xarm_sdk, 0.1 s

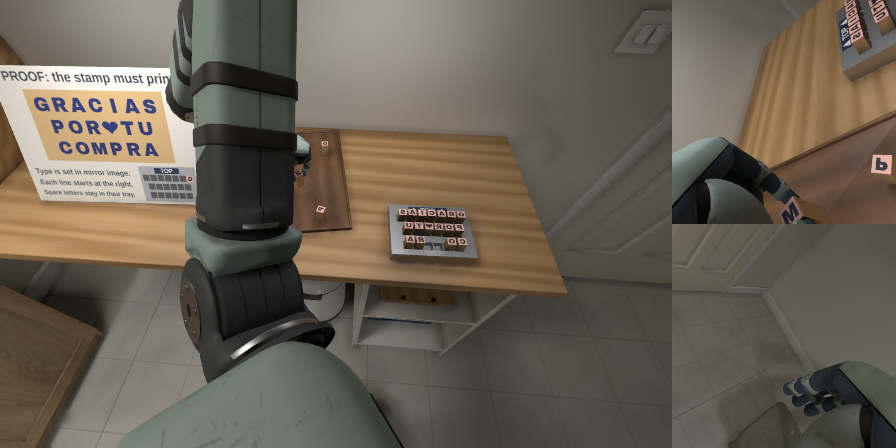R 398 -339 203, 0 0 -100, 94 -35 0, 81, tips 13 -10 103, 18 89 104, 3 90 105, -11 90 102. L 269 505 109, 0 1 -100, -100 -6 0, 5, tips 13 -27 104, 13 -51 105, 6 -38 53, -8 -35 47. Base. Head 58 54. Camera 90 62 581, 31 49 -81, 85 -53 0
right.set_servo_cartesian([398.3, -339.1, 203.0, 179.8, 0.1, 69.6])
right.set_gripper_position(850)
right.move_thumb(12.5, -10.3, 103.3)
right.move_index(17.7, 89.0, 104.3)
right.move_middle(3.3, 89.6, 105.3)
right.move_ring(-10.5, 89.9, 102.2)
left.set_servo_cartesian([269.3, 504.9, 109.1, 180.0, 0.4, -86.5])
left.set_gripper_position(56)
left.move_thumb(13.1, -26.7, 104.1)
left.move_index(13.0, -51.0, 105.2)
left.move_middle(5.6, -38.0, 52.6)
left.move_ring(-8.4, -35.2, 47.3)
base.move(0.0, 0.0, 0.0)
head.move(58.0, 54.4)

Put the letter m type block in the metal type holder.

right.set_servo_cartesian([398.4, -339.1, 202.9, 179.9, 0.1, 69.6])
left.set_servo_cartesian([333.1, 495.8, 110.4, 179.9, 0.3, -88.5])
left.set_gripper_position(0)
left.move_thumb(14.7, -39.7, 100.0)
left.move_index(15.0, -38.0, 100.1)
left.move_middle(5.6, -38.2, 52.3)
left.move_ring(-8.4, -35.5, 47.4)
base.move(0.1, 0.1, 0.0)
head.move(57.9, 54.4)
